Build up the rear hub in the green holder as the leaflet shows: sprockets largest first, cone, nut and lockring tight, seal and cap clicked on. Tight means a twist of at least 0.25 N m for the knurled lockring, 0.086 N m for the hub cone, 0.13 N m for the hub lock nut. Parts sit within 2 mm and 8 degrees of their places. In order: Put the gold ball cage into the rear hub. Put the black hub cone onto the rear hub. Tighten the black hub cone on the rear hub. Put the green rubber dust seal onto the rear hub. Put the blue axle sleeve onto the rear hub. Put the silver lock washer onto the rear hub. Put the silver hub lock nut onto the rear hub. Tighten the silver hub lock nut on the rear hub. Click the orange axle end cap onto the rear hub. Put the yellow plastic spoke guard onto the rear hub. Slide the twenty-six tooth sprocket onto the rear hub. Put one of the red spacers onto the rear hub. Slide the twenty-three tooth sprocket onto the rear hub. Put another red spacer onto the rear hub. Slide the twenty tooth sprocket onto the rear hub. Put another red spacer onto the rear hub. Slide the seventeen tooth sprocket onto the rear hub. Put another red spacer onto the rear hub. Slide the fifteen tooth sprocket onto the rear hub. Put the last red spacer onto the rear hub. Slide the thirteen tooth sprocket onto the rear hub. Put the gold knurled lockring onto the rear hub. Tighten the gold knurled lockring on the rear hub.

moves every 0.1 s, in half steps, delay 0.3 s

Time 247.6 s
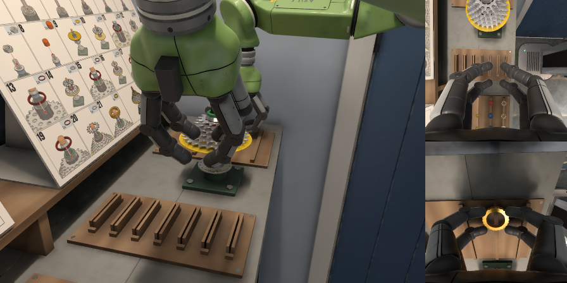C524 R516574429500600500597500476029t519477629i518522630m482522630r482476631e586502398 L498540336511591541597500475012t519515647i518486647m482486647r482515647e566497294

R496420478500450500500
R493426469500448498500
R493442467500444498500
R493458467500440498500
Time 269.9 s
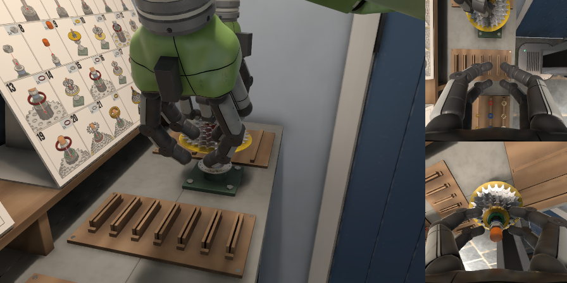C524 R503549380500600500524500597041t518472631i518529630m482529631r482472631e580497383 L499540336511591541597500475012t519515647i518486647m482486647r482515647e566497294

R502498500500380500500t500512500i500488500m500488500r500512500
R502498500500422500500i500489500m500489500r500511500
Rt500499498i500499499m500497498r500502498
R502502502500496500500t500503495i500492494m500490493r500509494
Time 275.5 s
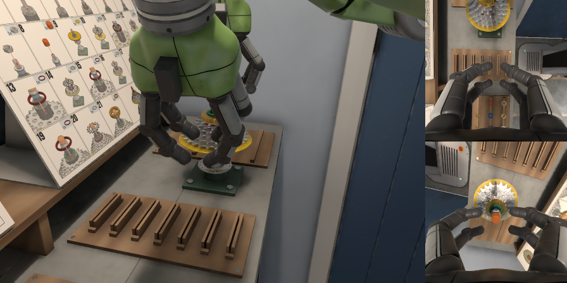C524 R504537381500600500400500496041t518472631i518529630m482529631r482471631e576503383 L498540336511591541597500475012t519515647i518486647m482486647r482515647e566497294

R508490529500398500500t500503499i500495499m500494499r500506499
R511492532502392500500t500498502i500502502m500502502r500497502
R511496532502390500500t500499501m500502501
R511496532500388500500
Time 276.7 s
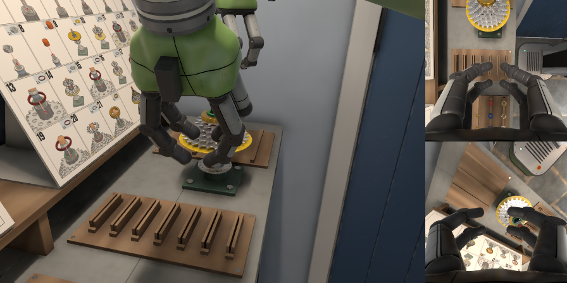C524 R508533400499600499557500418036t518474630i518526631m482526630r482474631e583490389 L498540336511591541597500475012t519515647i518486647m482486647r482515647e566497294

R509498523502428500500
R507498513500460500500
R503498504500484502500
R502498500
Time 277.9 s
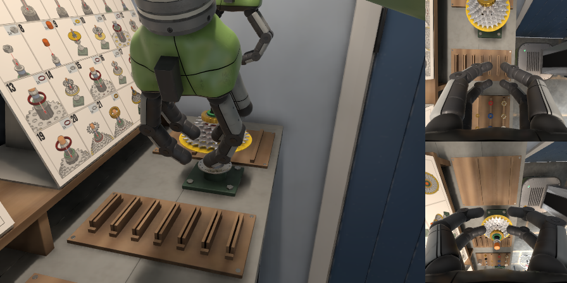C524 R510532407500600500597500475036t518474630i518526631m482526630r482474631e584486391 L498540336511591541597500475012t519515647i518486647m482486647r482515647e566497294

hold
hold
hold
hold
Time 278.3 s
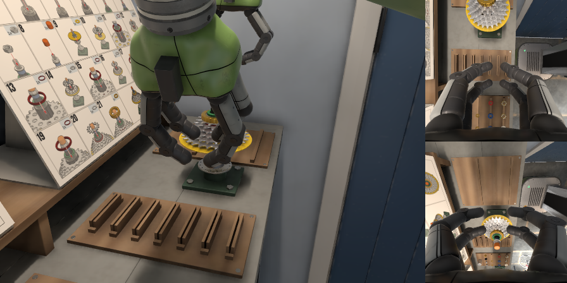C524 R510532407500600500597500475036t518474630i518526631m482526630r482474631e584486391 L499540336511591541597500475012t519515647i518486647m482486647r482515647e566497294

hold
hold
hold
hold
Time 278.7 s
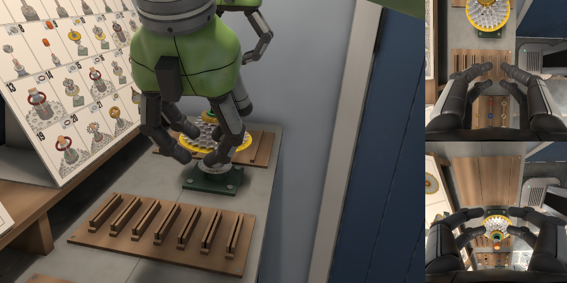C524 R510532407500600500597500475036t518474630i518526631m482526630r482474631e584486391 L499540336511591541597500475012t519515647i518486647m482486647r482515647e566497294

done
